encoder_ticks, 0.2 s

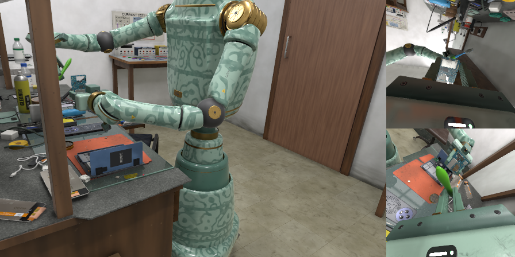R joints 66 36 -52 67 148 -100 76, 551 -157 252, -12 84 -53, 49 51 71, 11. L joints 32 11 -28 81 123 -66 -62, 514 -28 212, 15 -99 0, 99 15 0, 45. Torso joints 347. Base. Camera 737 920 450, -55 -76 -35, -82 57 6
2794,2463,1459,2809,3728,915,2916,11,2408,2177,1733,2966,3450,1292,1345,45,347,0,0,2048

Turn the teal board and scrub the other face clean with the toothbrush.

2757,2464,1500,2825,3763,974,2908,0,2408,2177,1733,2966,3450,1292,1345,40,347,0,0,2048
